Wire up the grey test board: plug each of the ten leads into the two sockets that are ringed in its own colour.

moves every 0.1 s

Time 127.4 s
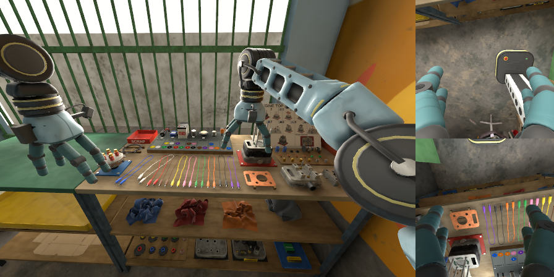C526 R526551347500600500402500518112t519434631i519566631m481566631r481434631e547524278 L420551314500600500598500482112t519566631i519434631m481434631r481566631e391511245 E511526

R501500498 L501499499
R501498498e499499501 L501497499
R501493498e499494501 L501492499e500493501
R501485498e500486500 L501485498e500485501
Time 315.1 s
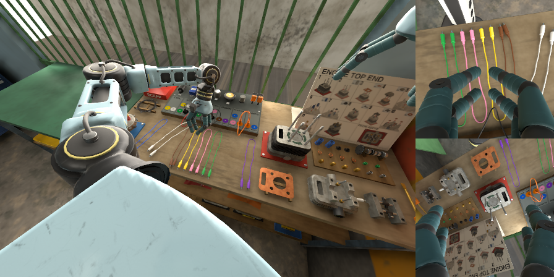C554 R585541318500600500426500567112t519434631i519566631m481566631r481434631e567514248 L487616344477586454410500544009t519513631i519487631m481487631r481513631e431555337 E543554

L529514444477492510500
L529516443477492509500
L528516445478492509500
L525515451480492507500
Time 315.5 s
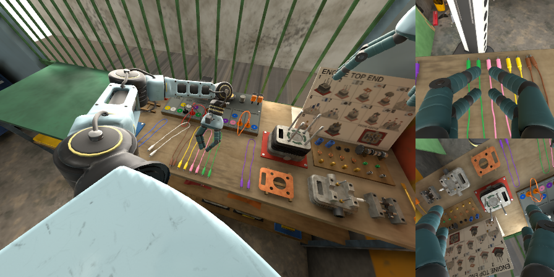C554 R585541318500600500426500567112t519434631i519566631m481566631r481434631e567514248 L496620326474569432407500536009t519513631i519487631m481487631r481513631e441562340 E543554

L520512459484493506500
L513508473489496503500
hold
L502501494498499500500
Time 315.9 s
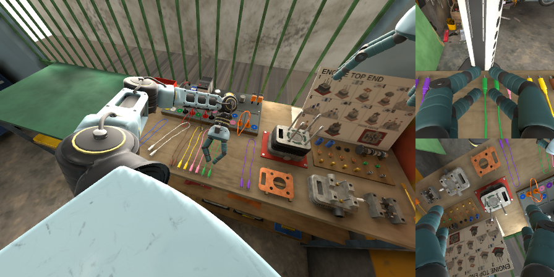C554 R585541318500600500426500567112t519434631i519566631m481566631r481434631e567514248 L501623315474556421405500531009t519513631i519487631m481487631r481513631e446567340 E543554

hold
hold
hold
L500505498498505501500i500499500m500499500
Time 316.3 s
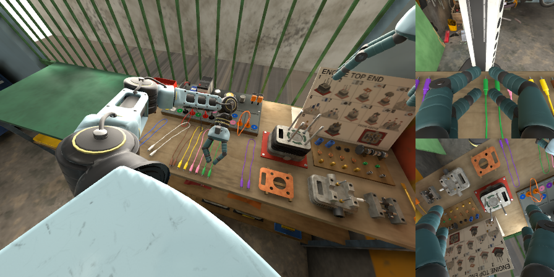C554 R585541318500600500426500567112t519434631i519566631m481566631r481434631e567514249 L502623315475556421405500531010t519513631i519487631m481487631r481513631e446567339 E543554

L499510496496510502500
L498514495494514503500
L498515494493515503500
L498515494493515503500e530510498
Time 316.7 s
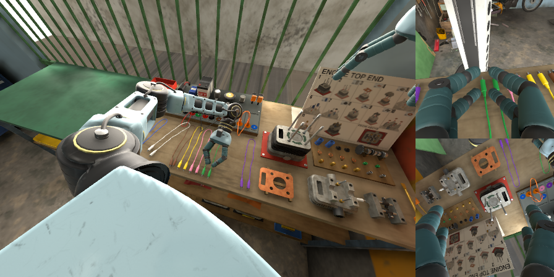C554 R585541318500600500426500567112t519434631i519566631m481566631r481434631e567514249 L501627314463550422410500543010t519513631i519486631m481486631r481513631e452570339 E543554

L498515494493515504500e532508497
L499518495490511506500e536510494
L499521495486506509500e539515490
L500519495486502509500e536516489
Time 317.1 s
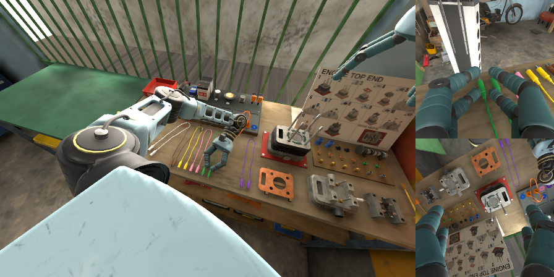C554 R585541318500600500426500567112t519434631i519566631m481566631r481434631e567514248 L500634313449535421416500555010t519513631i519486631m481486631r481513631e464574338 E543554

L500514496489500508500e528513489
L500507497494500504500
hold
hold
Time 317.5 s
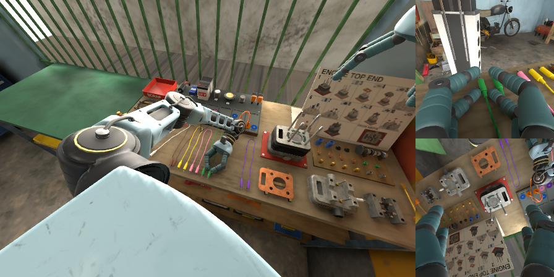C554 R585541318500600500426500567112t519434631i519566631m481566631r481434631e567514248 L500637312447526419416500555010t519513631i519486631m481486631r481513631e470578335 E543554

Lt500495500i500506500m500505500r500494500
hold
Lt500495500i500506500m500505500r500494500
Lt500495500i500506499m500500499r500500499
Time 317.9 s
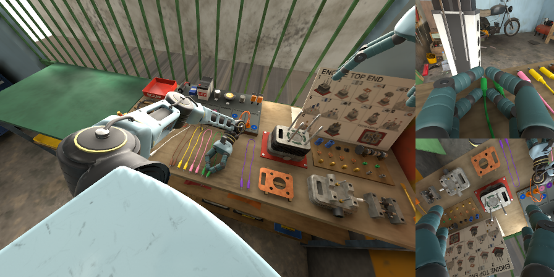C554 R585542318500600500426500567112t519434631i519566631m481566631r481434631e567514248 L500637312447526419416500555000t519508631i519492631m481489632r481510632e470578335 E543554

Lt500499499i500503498m500504498r500496498
L500501498t500497498i500507496m500509496r500491496
L500502499t500498498i500505497m500508497r500492497
L500502499t500499499i500503499m500506498r500494498e507499500
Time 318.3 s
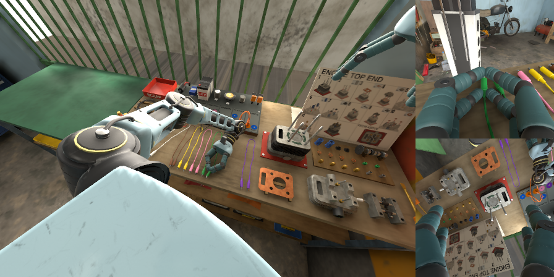C554 R585541318500600500426500567112t519434631i519566631m481566631r481434631e567514248 L500637312447526419416500555000t519507630i519494630m481490631r481509631e471578335 E543554

Le505498500
hold
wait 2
L499500499
L499498499
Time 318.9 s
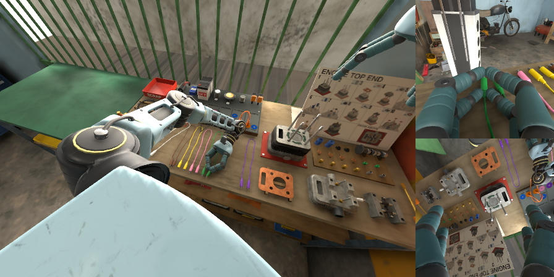C554 R585541318500600500426500567112t519434631i519566631m481566631r481434631e567514249 L500637312447526419416500555000t519507630i519494630m481490631r481509631e472577335 E543554

L499493499e502491504
L499485500501500500500
L496470511507501496500
L493459524514501491500
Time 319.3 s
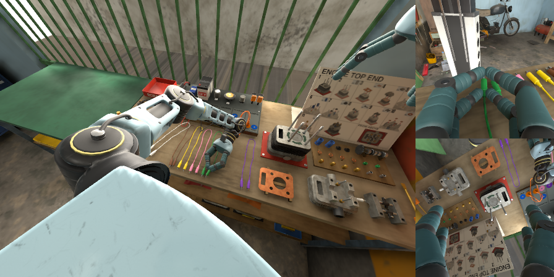C554 R585541318500600500426500567112t519434631i519566631m481566631r481434631e567514248 L499633313447528420417500555000t519507630i519494630m481490631r481509631e470572337 E543554

L489456538521502485500
L485460547526503482500
L484465552529504480500
L483469554530504479500
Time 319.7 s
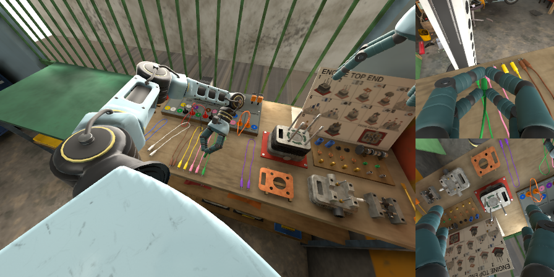C554 R585541318500600500426500567112t519434631i519566631m481566631r481434631e567514248 L495620328454558433418500557000t519507630i519494630m481490631r481509631e454556342 E543554

L483473556530504478500
L483477557530504478500
L482481558531504477500
L482485558531504477500
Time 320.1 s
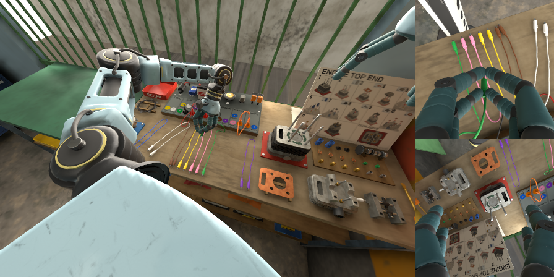C554 R585541318500600500426500567112t519434631i519566631m481566631r481434631e567514248 L490613348471587461421501561000t519507630i519494630m481490631r481509631e437548340 E543554

L482490559531503476500
L482494560531504476500
L483498561530504476500
L483501560530504476500
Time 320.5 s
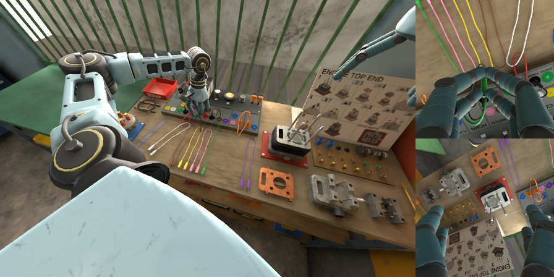C554 R585541318500600500426500567112t519434631i519566631m481566631r481434631e567514248 L485610369497600495423501564000t519507630i519494630m481490631r481509631e421548333 E543554

L485502553526503479500
L488502543522502482500
L493501526514501488500
L496501512
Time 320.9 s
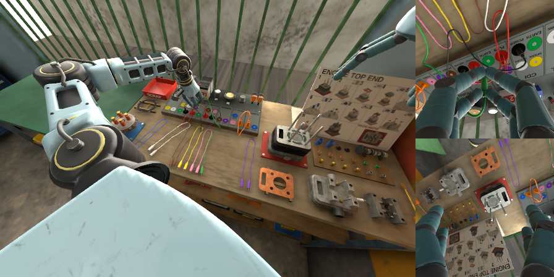C554 R585541318500600500426500567112t519434631i519566631m481566631r481434631e568514248 L482611385517597519425500567000t519507630i519494630m481490631r481509631e412550326 E543554

L499501503
hold
hold
hold
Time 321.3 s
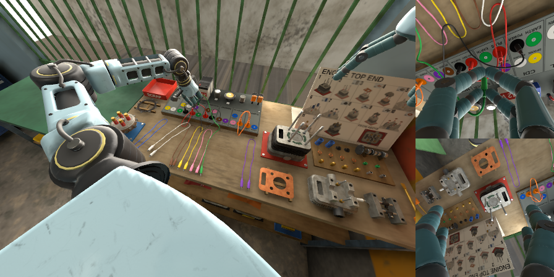C554 R586541318500600500426500567112t519434631i519566631m481566631r481434631e567514248 L481611387521595523425500567000t519507630i519494630m481490631r481509631e411550325 E543554

hold
hold
hold
hold
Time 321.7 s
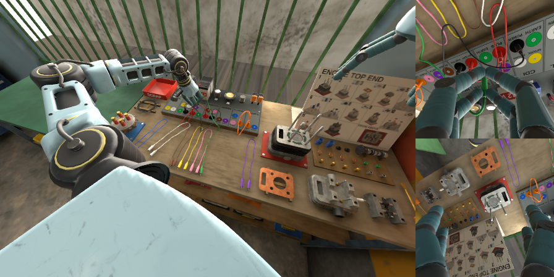C554 R585541318500600500426500567112t519434631i519566631m481566631r481434631e568514248 L481611387521595523425500567000t519507630i519494630m481490631r481509631e411550325 E543554

hold
hold
hold
hold
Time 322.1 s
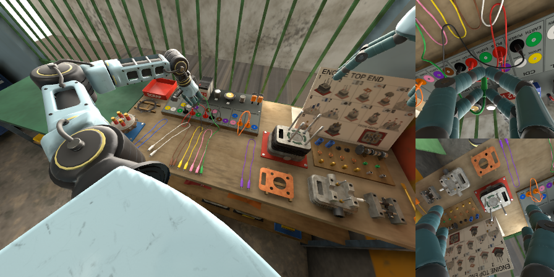C554 R585541318500600500426500567112t519434631i519566631m481566631r481434631e567514248 L481612387521595523425500567000t519507630i519494630m481490631r481509631e411550325 E543554

hold
hold
hold
hold
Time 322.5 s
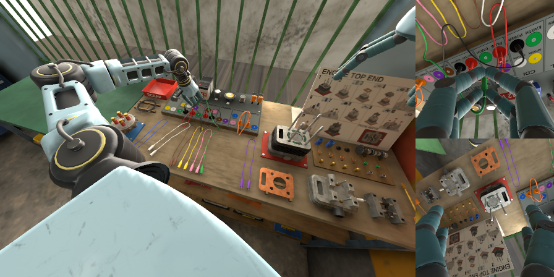C554 R585541318500600500426500567112t519434631i519566631m481566631r481434631e567514248 L481612387521595523425500567000t519507630i519494630m481490631r481509631e411550325 E543554

hold
L500507501
L501517503500500498500
L501527503
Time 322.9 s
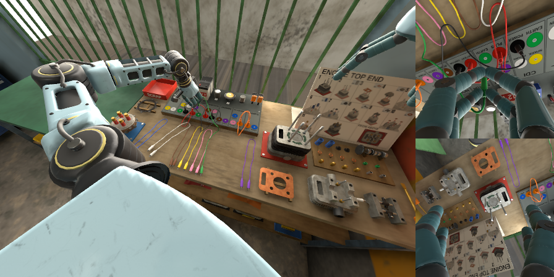C554 R585541318500600500426500567112t519434631i519566631m481566631r481434631e568514249 L481614388521595522426501567000t519507630i519494630m481490631r481509631e412550326 E543554

L500532501500500498500
L500530499500500498500
L499524498499500498500
L498515497t500497499i500505498m500508497r500492497
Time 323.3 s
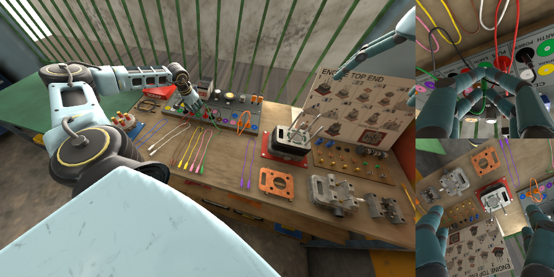C554 R585541318500600500426500567112t519434631i519566631m481566631r481434631e567514248 L481624388523595522426503567000t519507630i519494630m481490631r481509631e413551327 E543554

L497507496
L497502495
L498501496t500497499
L500503497
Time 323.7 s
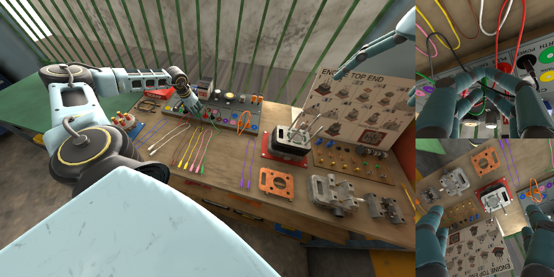C554 R585541318500600500426500567112t519434631i519566631m481566631r481434631e568514248 L480626387524595521426504567000t519507630i519494630m481490631r481508631e412551326 E543554

L500506498
L501506498498500503500
L501505497495500505500
L499504499490501509500
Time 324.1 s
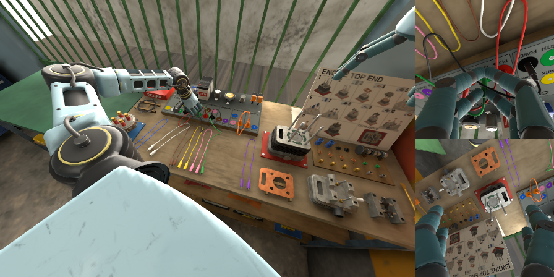C554 R585541318500600500426500567112t519434631i519566631m481566631r481434631e568514249 L481627387522595520426503567000t519507630i519494630m481490631r481508631e414551328 E543554

L498504502487501512500
L500502504485501514500
L502500503485501514500
L503500501489500510500
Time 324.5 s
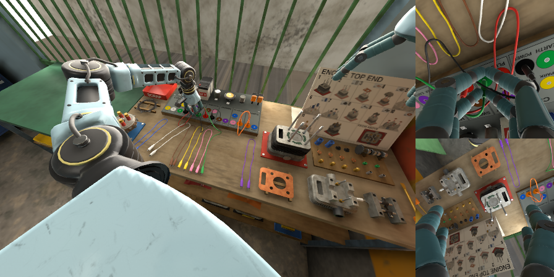C554 R585541318500600500426500567112t519434631i519566631m481566631r481434631e567514249 L480628388509599505426504567000t519507630i519494630m481490631r481508631e422552334 E543554

hold
L500502498497500503500
hold
hold
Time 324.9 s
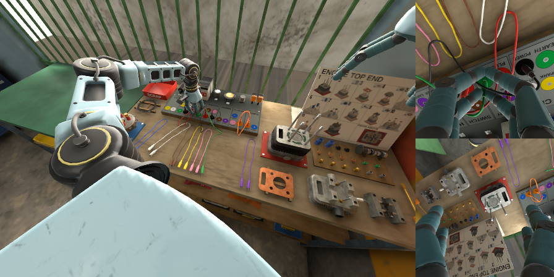C554 R585541318500600500426500567112t519434631i519566631m481566631r481434631e567514249 L480627388505600500426504567000t519507630i519494630m481490631r481508631e426552336 E543554

hold
L500505499501500499500t500496498i500506497m500509496r500491496
L499507499503500498500i500507497m500510496r500490496
L499509498504500497500t500496499i500506498m500509497r500492497
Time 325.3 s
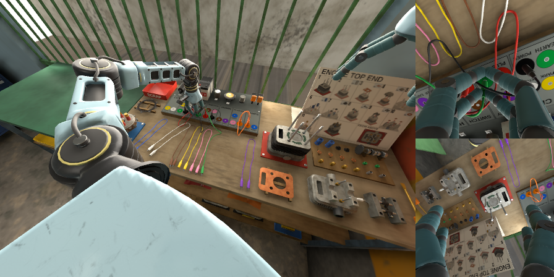C554 R585541318500600500426500567112t519434631i519566631m481566631r481434631e567514249 L481627388505600500426504567000t519507630i519494630m481490631r481507630e425552335 E543554

L498511498503500497500t500497499i500506497
L498512498
L498511499
hold
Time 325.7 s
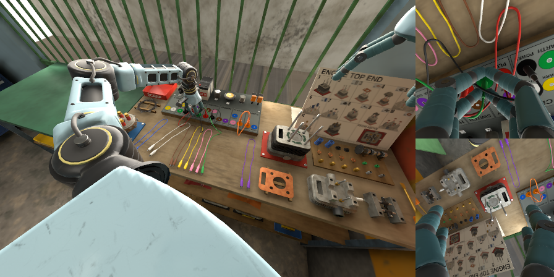C554 R585541318500600500426500567112t519434631i519566631m481566631r481434631e567514250 L481629389509599505426504567000t519507630i519495630m481489631r481507630e423552335 E543554

L499510499499500501500
hold
hold
L500501499
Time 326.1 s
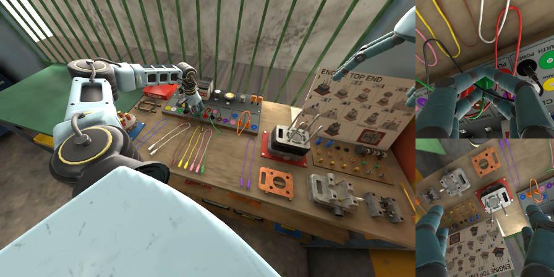C554 R585541318500600500426500567112t519434631i519566631m481566631r481434631e567514250 L481629389510599505426504567000t519507630i519495630m481490631r481508630e423552335 E543554

L500494498m500509497
L501493498
Lt500496498m500510496
Lt500495498i500507497m500511496r500490496
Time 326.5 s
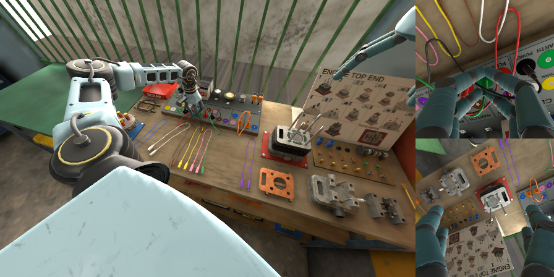C554 R585541318500600500426500567112t519434631i519566631m481566631r481434631e567514248 L481628387509600504426504567000t519507630i519495630m481490631r481508631e423552333 E543554

hold
L500497498
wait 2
Lt500499499i500503498m500506497r500494497
Lt500504500i500496500m500500499r500501499
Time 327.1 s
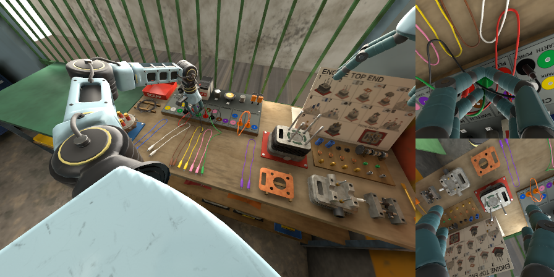C554 R585541318500600500426500567112t519434631i519566631m481566631r481434631e567514248 L481627387508600504426504567000t519507630i519494630m481491631r481508631e423552333 E543554

Lt500507501i500492501m500496500r500505500
Lm500496500r500505500
Lm500496500r500505500
L500499499m500498500r500503500
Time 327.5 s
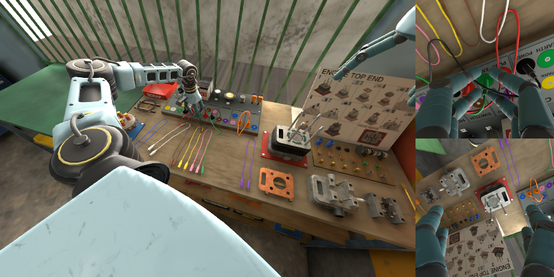C554 R585541318500600500426500567112t519434631i519566631m481566631r481434631e567514248 L481627387509600504426504567010t519513631i519487631m481487631r481513631e423552334 E543554

L500497499
L500494499
L500487498
L500480495500499501500
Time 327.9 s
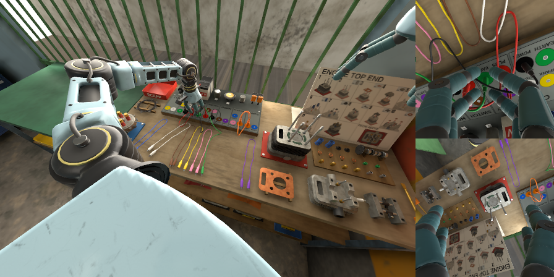C554 R585541318500600500426500567112t519434631i519566631m481566631r481434631e567514248 L481625387509600504426504567011t519513631i519486631m481486631r481514631e422551333 E543554

L503468483497498506500e500492501
L507462468493497511500r500499500e506490504
Re499502502 L511467452487496516500e514490508
L513480441481494518500e521493511
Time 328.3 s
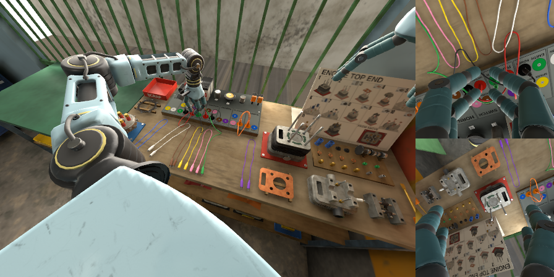C554 R586542318500600500426500567112t519434631i519566631m481566631r481434631e568513248 L482616379499600498424501565011t519514631i519486631m481486631r481514631e423549334 E543554

L514492436478493519500
L515500434476493519500
L515505433475493518500
L515509432474493517500
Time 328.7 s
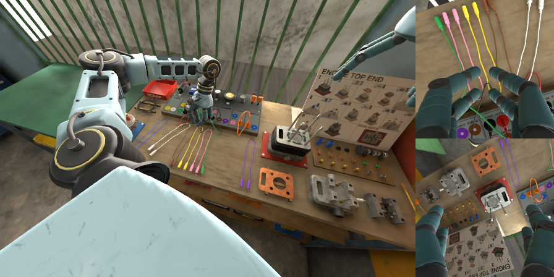C554 R585542318500600500426500567112t519434631i519566631m481566631r481434631e568514248 L487614355478592468418500557011t519514631i519486631m481486631r481513631e431548338 E543554

L514512432474493517500
L514515433474493516500
L514518434474493516500
L514520436475493515500e533518506
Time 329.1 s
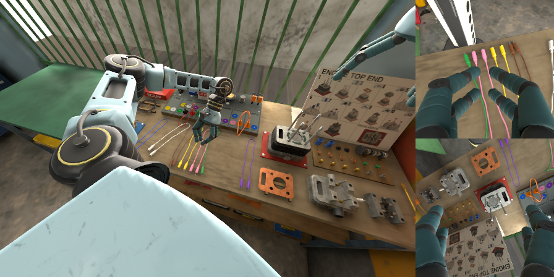C554 R585541318500600500426500567112t519434631i519566631m481566631r481434631e567514248 L492619333465574442414500551011t519514631i519486631m481486631r481513631e441552341 E543554

L512519444477493513500
L510516454481494510500
L506510471
hold
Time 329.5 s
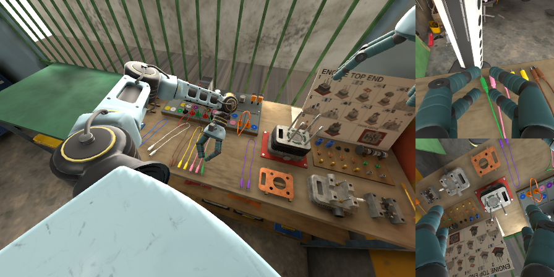C554 R585541318500600500426500567112t519434631i519566631m481566631r481434631e567514248 L494623319462557427411500546011t519514631i519486631m481486631r481513631e449558342 E543554

hold
hold
hold
L499502498499500501500
L494515496493500503500
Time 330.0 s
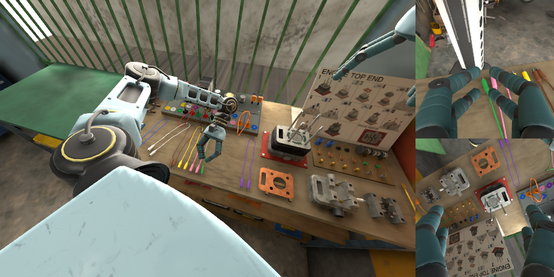C554 R585541318500600500426500567112t519434631i519566631m481566631r481434631e567514248 L495624318462556426411500546011t519514631i519486631m481486631r481513631e449558342 E543554

L490528494487500507500
L491534494482500509500
L496531494481500510500
L501522495483500509500
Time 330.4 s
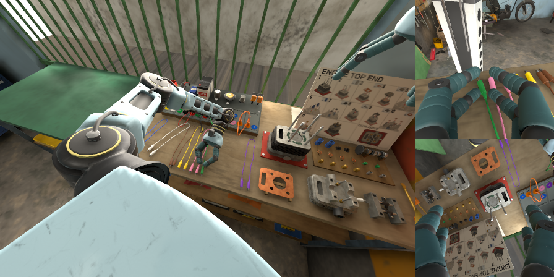C554 R585541318500600500426500567112t519434631i519566631m481566631r481434631e567514248 L492632317458541419411500546011t519514631i519486631m481486631r481513631e457567340 E543554

L502514495488500506500
L501507496493500503500
L500503497
Lr500501500
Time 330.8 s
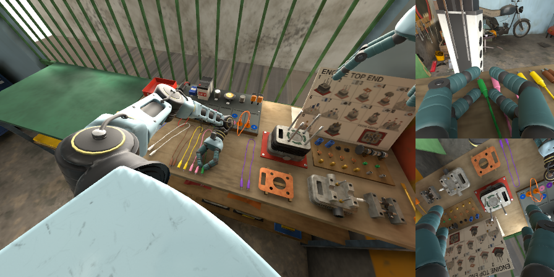C554 R585541318500600500426500567112t519434631i519566631m481566631r481434631e567514248 L492637316456526414411501545011t519514631i519486631m481486631r481513631e463573338 E543554

Lt500495500i500505500m500505500r500496500
hold
L501500498t500495500i500505500m500505500r500496500
Lt500495500i500505500m500500499r500501500
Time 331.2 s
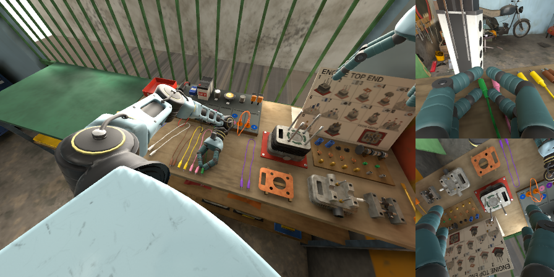C554 R585541318500600500426500567112t519434631i519566631m481566631r481434631e567514248 L492637316456526414411500545002t519509631i519491631m481489632r481512631e463573338 E543554

Lt500495500i500505500m500500499r500500499
L500501498t500495500i500505500
L500502499t500494500i500506500
Lt500496499i500506499
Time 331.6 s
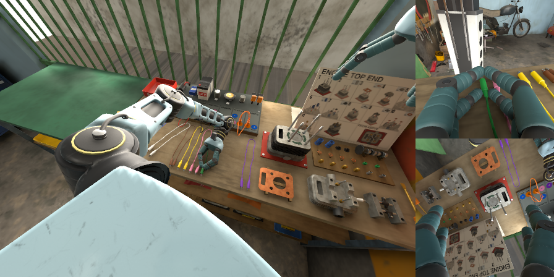C554 R585541318500600500426500567112t519434631i519566631m481566631r481434631e567514249 L493637316456526414411500546000t519505632i519493633m481489631r481513631e463574338 E543554

L500502499t500494497i500509496m500506498r500494498
Lt500491495i500515493m500511496r500488496
Lt500489495i500517491m500514495r500485495
Li500517491
